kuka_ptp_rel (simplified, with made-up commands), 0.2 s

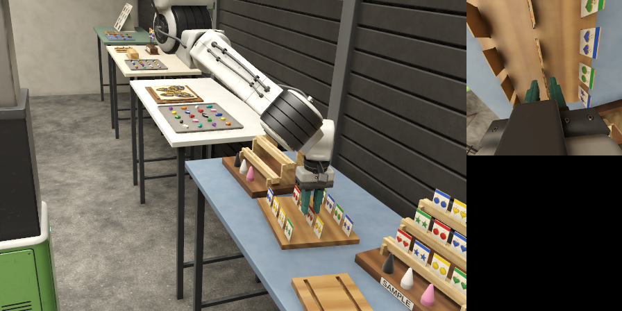R joints 74 73 -128 125 52 -72 -17, 679 -96 62, 1 0 -100, 99 -16 1, 24. Torso joints 589. Base. Camera 50 -1043 671, 35 86 -38, 93 -36 5

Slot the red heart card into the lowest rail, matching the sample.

PTP_REL {A1 0.14, A2 -0.08, A3 0.00, A4 -0.05, A5 0.22, A6 0.12, A7 -0.06}
GRIP(0.0)
